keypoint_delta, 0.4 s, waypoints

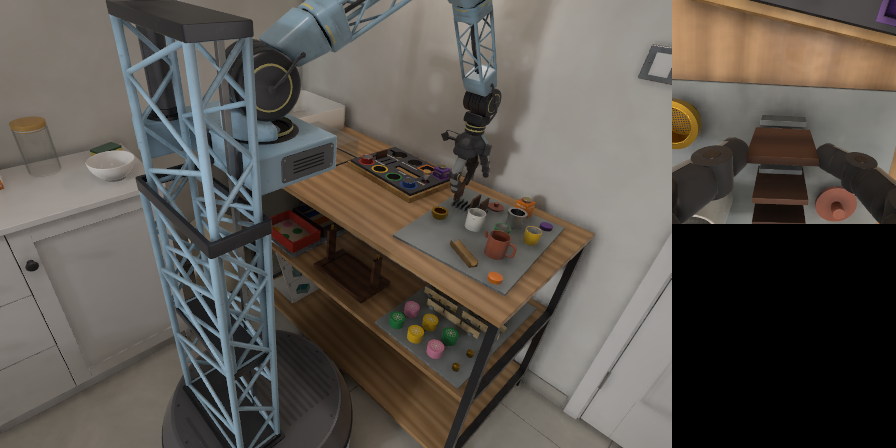R 451 625 1224, 0 100 1, 68 -1 73, 50, tips 0 -39 175, 30 113 166, 0 35 178, -30 113 166. Base. Camera 1499, 3 55 83, 100 -5 0

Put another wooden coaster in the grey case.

R452440565508500512491500488t500512497i500489507m500483495r500487508 B500500500
